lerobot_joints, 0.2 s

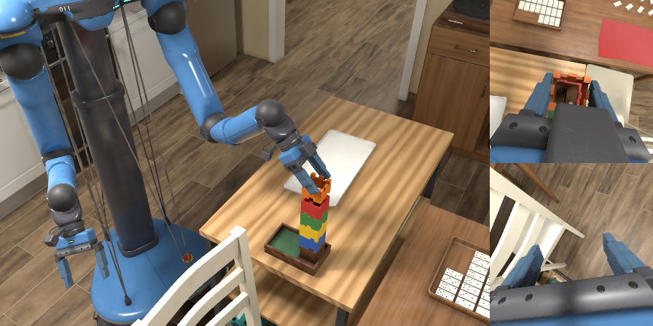R joints 10 -11 124 0 -75 -157, 485 -286 149, 61 -11 -79, -46 -86 -24, 94. L joints 6 30 103 -12 -91 13, 687 323 325, 62 27 -74, 39 -92 0, 57. Torso joints 696. Base. Camera 1397 -328 1201, -65 39 -65, 54 84 -4
{"right_j1.pos": 9.8, "right_j2.pos": -11.1, "right_j3.pos": 123.8, "right_j4.pos": -0.2, "right_j5.pos": -74.7, "right_j6.pos": -157.1, "right_grip.pos": 100, "left_j1.pos": 5.8, "left_j2.pos": 29.6, "left_j3.pos": 102.8, "left_j4.pos": -11.7, "left_j5.pos": -91.1, "left_j6.pos": 12.8, "left_grip.pos": 61, "t1.pos": 696.1, "forward.pos": 0.0, "left.pos": 0.0, "turn_left.pos": 0.0}

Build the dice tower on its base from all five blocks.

{"right_j1.pos": 9.8, "right_j2.pos": -11.2, "right_j3.pos": 123.9, "right_j4.pos": -0.2, "right_j5.pos": -74.7, "right_j6.pos": -157.0, "right_grip.pos": 100, "left_j1.pos": 6.1, "left_j2.pos": 29.0, "left_j3.pos": 102.8, "left_j4.pos": -11.1, "left_j5.pos": -90.3, "left_j6.pos": 12.4, "left_grip.pos": 50, "t1.pos": 696.2, "forward.pos": 0.0, "left.pos": -0.1, "turn_left.pos": 0.0}
